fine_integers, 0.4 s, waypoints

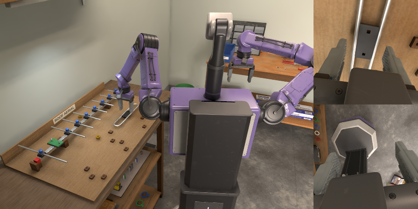R 381 -189 300, 0 0 -100, 0 -100 0, 94. L 429 435 64, 0 0 -100, -33 -94 0, 62. Base. Camera -814 158 859, 85 6 -52, 7 -100 -1
38067,-18874,30016,-31398,-22,-14,9400,42854,43547,6403,30928,-5311,76,6172,0,0,0

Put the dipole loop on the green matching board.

38092,-18841,30015,-31399,-22,-10,9400,42716,43568,3460,31012,-5326,52,6172,30,0,5
